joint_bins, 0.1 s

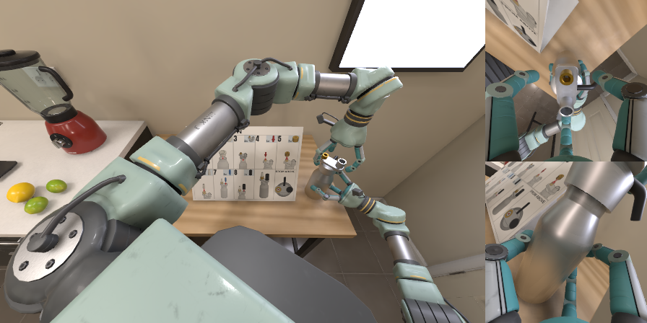R joints 37 16 -32 57 -77 74 154, 593 -11 898, 19 98 1, 98 -19 -1, 66, tips 0 -61 146, 20 24 143, -20 24 143. L joints 101 4 -100 65 -110 105 41, 574 -9 1027, 0 0 -100, 97 26 0, 93, tips 0 54 146, 47 -27 147, -47 -27 146. Torso joints 389. Base. Head 33 47. Camera 94 42 1424, 57 37 -73, 54 -84 0

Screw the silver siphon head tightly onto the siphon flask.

128 128 128 129 128 128 129 90 128 128 128 128 128 128 128 128 128 125 128 130 128 124 129 149 166 128 128 128 128 128 128 128 128 128 127 128 128 128 128 128
